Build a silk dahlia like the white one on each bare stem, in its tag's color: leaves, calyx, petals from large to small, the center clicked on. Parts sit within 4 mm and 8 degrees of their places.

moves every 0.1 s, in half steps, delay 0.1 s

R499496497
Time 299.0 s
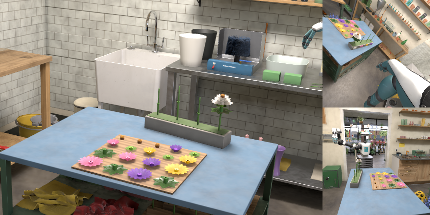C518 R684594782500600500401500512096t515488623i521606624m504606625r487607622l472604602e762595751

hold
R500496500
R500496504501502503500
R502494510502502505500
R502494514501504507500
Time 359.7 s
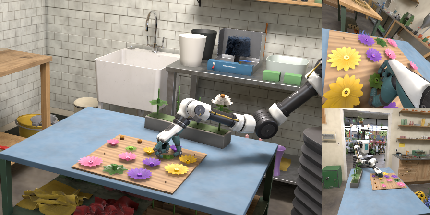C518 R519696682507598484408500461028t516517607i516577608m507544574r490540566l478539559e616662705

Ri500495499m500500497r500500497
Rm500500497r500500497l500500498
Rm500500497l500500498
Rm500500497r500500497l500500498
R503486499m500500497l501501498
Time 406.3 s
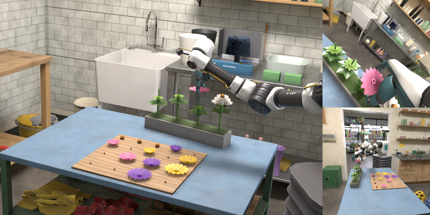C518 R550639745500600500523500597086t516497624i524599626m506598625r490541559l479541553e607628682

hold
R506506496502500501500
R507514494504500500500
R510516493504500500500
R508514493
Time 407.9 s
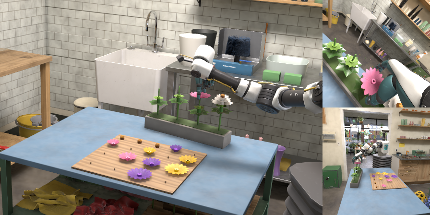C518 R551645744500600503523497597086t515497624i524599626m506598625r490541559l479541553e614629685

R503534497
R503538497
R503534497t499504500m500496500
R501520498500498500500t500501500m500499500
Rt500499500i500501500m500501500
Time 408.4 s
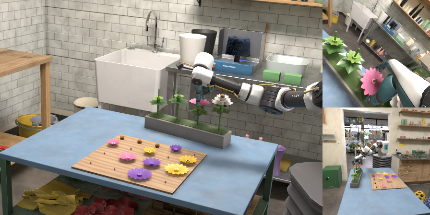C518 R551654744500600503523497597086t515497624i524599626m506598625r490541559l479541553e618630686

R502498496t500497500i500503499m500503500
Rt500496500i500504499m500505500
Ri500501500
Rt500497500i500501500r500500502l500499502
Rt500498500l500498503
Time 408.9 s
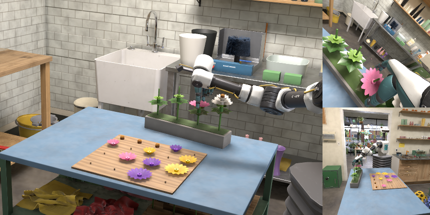C518 R551655744500600503522497598095t515492624i524603625m506603625r490541559l479541553e618631686

hold
R503486497i500501500r500500502l501499503
R503470497
R503450497r500500502
R502434496r500500502l500500502
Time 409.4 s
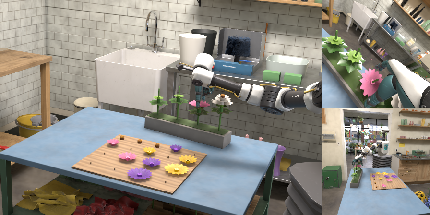C518 R551654744500600503522497598096t515490624i524603625m506603625r490541562l479539557e618630686

R490440484500492500500t500506501i500497500m500495500r500499503
R468468463500482500500i500497500
R445504442501468498500t500506500i500498499m500495500
R425530424501458498500t500503499i500502498m500495500
R415544412500452500500i500504498
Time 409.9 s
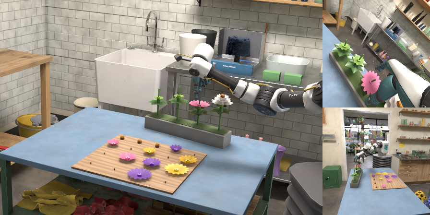C518 R547643740500600503514497599087t515496625i523596627m506599625r491540566l479539559e611631683

R411548411500450500500t500501500i500507498m500499500
R413548412500450500500t500506501i500504499m500497500r500500499l500501499
R411550411498450499500t500501500i501504498m501500500r499500500l500501500
R411548411497450501500t500499500
R413548412499450502500m500501500l500500501
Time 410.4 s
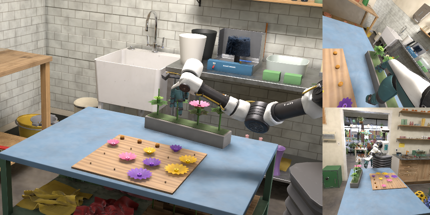C518 R525655719500600503472497596080t515501625i523597627m506594625r491540566l479539559e601644670

R413548412500452500500i500503498
R415548412500452500500i500504498
R411546411500450500500i500504498
R415546412499450502500t500503500i500508498m500499500
R415546412497450501500t500507501i500506499m500497500r500501498l501500498
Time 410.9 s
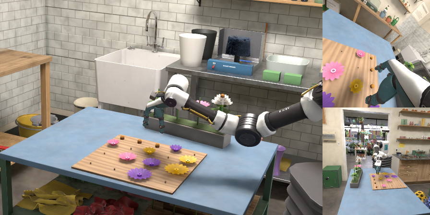C518 R503668696500600502434498575082t515498624i523595627m506595625r490540566l478539560e590650652

R418546416499452502500r500500497l501500497
R427538425500458500500i500499500
R446528444500470500500t500495499i500496500m500502500r500500502l500500501
R469514466499482502500t500494499i501498499r500500502
R490506484499492502500
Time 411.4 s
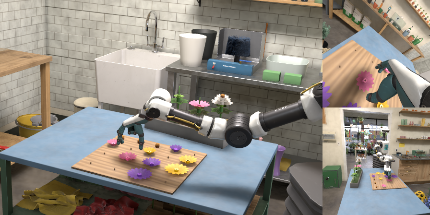C518 R482680676500600501410500543076t515505625i523600626m506592625r490540563l479539557e578645638

Ri500498499r500500501l500500501
Ri500497500
hold
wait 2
R504496500
R504496502
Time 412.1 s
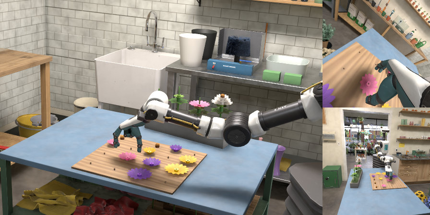C518 R479682673499600500408499538081t515499624i524595625m506594625r490540566l478539560e577644637

hold
hold
hold
R502508496
R502520496
R503528495
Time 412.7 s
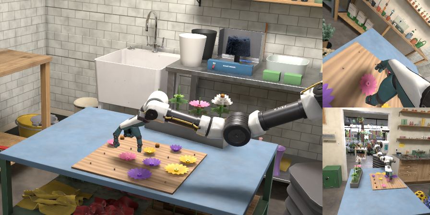C518 R479682673499600500408499538081t515499624i524595625m506595625r490540566l478539560e577644637

R503526497
R503522497
R503518497t500507500i500493500m500494500
R503508497t500503500i500498500m500499500
R503500499500498500500t500507500i500497500m500497500r500500498l501500498
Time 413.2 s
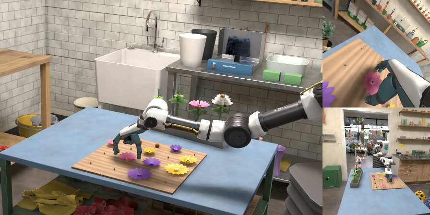C518 R479690673499600500408499538078t515500624i524593625m506594625r490540566l478539560e577645636

Rt500505500i500495500m500495500r501500500l501500500
R503494499500500500500t500505500m500495500
Rt500499500i500495500m500495500r500500501
Rt500503500i500499500m500499500
Rt500508500i499497500m500498500r499500498l500500499
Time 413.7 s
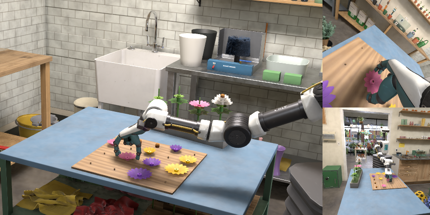C518 R479690673500600500407500538069t515504624i524588625m506588625r491540566l479539559e577644637

Ri499498500r500500497l500500497
Ri499497500m500498500
Ri500496500r500500497
R503492497r500500497l500500498
R503474497l500500498
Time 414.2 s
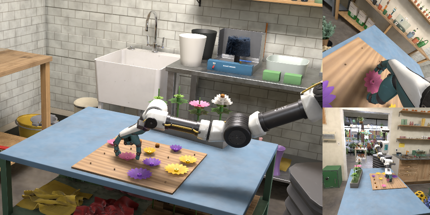C518 R479690673500600500407500538068t515505624i524588625m506588625r490540563l479539557e577644637

R506456501499502502500
R520442514499510502500r500501498l500501498
R539440531500520500500
R561436554501532498500
R576436570501540498500
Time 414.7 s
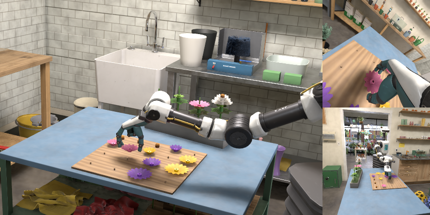C518 R482681676499600500410499544067t515505624i524588625m506588625r490540559l478540554e580646640

R583434578500546500500
R583436578500546500500
R583434578500546500500
R585434579498546499500
R584434576498546499500
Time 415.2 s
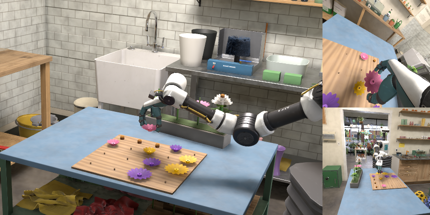C518 R499667693499600501430499571067t515505624i524588625m506588625r490541559l478540553e589649654

R585434579501546498500
R585434579501546498500
R583434578501546498500
R583434578500548500500
R582438575500550500500
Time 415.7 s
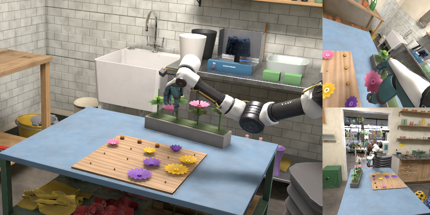C518 R522649716499600501467499594067t515505624i524588625m506588625r490541559l478540553e597641669

R579450572500550500500
R575464567501548498500
R576484568501542498500t502507500m500497499r500501500
R579498572500536500500
R569506560500526500500
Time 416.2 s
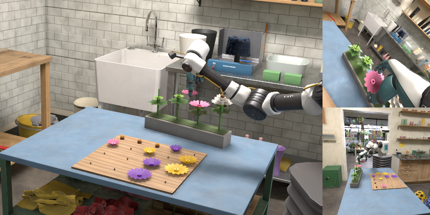C518 R539639733500600501505499600067t515505624i524588625m506588625r490541559l478540553e602632678

R547508541500518500500
R525506518501510498500t499507500m500498500
hold
hold
R502496496500500500500
